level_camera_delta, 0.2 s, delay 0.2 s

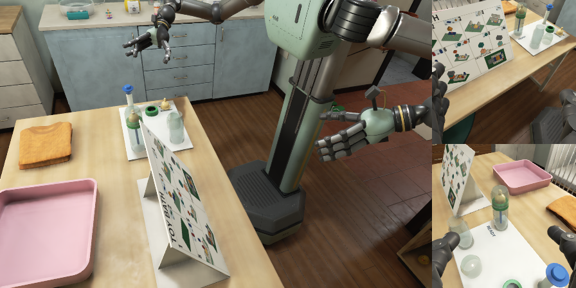R -230 479 1025, -17 41 -90, -99 -7 16, 103, tips 0 -62 146, 23 101 131, 0 59 147, -23 101 131. L 298 416 523, -82 50 26, 31 2 95, 126, tips 0 76 145, 23 -74 147, 0 -74 147, -23 -74 147. Base. Camera 1569, 4 67 74, 100 -6 0

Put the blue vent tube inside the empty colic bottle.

R475525489505535497473t500511500i500502498m500482500r500502498 L500500500 B500500500
